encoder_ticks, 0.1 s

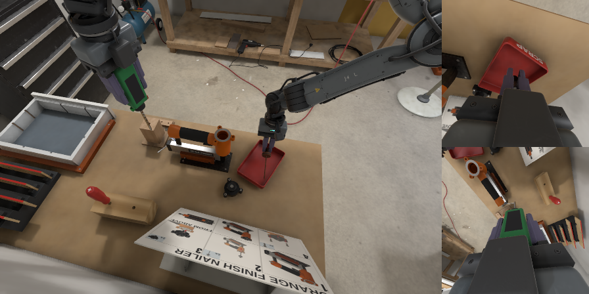R joints 118 28 -116 115 -69 18 104, 432 -128 1238, 0 0 -100, 94 -34 0, 46. L joints 55 44 -125 110 -23 -53 -45, 269 213 857, 26 1 -97, -3 100 1, 12. Torso joints 628. Base. Camera 717 141 1544, -51 -13 -85, -22 98 -2
3396,2372,729,3354,1263,2251,3231,46,2678,2553,629,3302,1786,1449,1537,12,628,0,0,2048

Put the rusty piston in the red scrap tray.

3398,2372,731,3354,1261,2254,3230,36,2650,2538,628,3260,1831,1461,1503,0,627,0,0,2048
